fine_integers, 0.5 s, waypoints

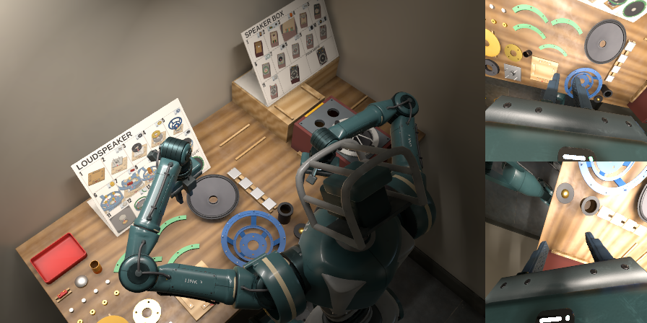R 293 -119 211, 0 0 -100, 67 74 -1, 71. L 409 271 311, 1 0 -100, 25 -97 0, 26. Base. Camera -270 497 1430, 50 -31 -81, -53 -85 0
29328,-11939,21054,-11363,-29257,72,7144,40852,27080,31115,31153,3952,126,2573,0,0,0

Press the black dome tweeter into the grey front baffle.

26482,-8209,17730,2253,-31313,42,7144,40901,27159,31134,31148,3950,126,2573,-28,-33,-4
